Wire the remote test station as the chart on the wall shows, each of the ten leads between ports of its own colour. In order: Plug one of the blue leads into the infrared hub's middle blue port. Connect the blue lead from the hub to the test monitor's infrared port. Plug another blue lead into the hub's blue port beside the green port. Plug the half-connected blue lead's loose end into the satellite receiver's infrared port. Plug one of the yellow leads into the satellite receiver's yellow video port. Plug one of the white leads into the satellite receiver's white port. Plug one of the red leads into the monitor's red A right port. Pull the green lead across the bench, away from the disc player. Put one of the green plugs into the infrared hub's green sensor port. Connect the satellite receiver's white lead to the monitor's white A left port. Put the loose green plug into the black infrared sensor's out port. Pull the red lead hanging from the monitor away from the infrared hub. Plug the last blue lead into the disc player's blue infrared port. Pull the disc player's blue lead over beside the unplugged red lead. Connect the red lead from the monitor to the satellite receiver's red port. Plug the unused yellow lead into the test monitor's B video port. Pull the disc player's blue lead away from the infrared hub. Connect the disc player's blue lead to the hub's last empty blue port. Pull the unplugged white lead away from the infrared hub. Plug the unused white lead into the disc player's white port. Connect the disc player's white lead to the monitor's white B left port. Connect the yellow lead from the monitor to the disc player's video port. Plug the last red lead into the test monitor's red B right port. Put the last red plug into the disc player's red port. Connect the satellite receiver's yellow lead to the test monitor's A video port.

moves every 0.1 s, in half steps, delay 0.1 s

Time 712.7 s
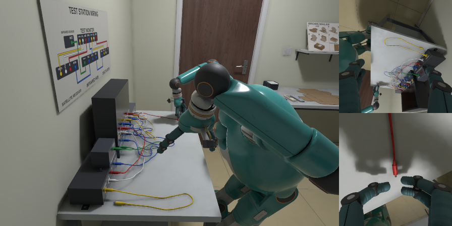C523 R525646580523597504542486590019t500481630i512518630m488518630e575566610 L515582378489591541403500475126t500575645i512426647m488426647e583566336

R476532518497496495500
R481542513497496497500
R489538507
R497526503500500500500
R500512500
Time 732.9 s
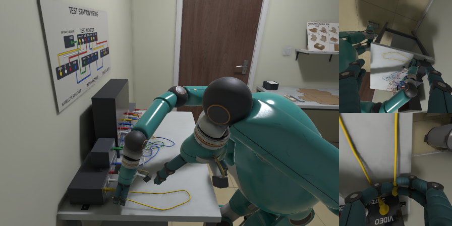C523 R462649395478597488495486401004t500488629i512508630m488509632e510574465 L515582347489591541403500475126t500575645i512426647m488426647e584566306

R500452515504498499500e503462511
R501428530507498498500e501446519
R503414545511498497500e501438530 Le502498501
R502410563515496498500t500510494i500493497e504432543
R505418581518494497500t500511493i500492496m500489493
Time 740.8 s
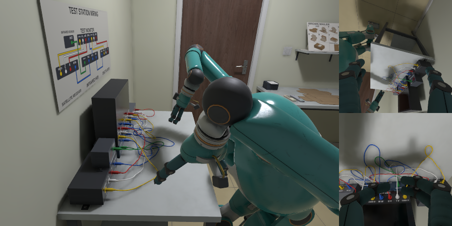C523 R506608479458591501499500400019t500481629i512518631m488518631e536539551 L515582347489591541403500475126t500575645i512426647m488426647e584566306

done
